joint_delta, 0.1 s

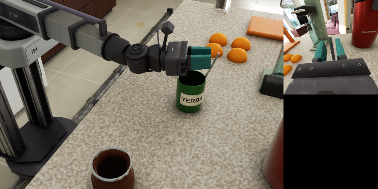R joints 14 116 103 106 -28 76, 827 -111 169, 97 22 13, 23 -97 0, 28. Torso joints 586. Camera 927 -767 573, -31 71 -64, 92 40 0

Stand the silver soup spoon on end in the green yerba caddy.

R500499499500499500500
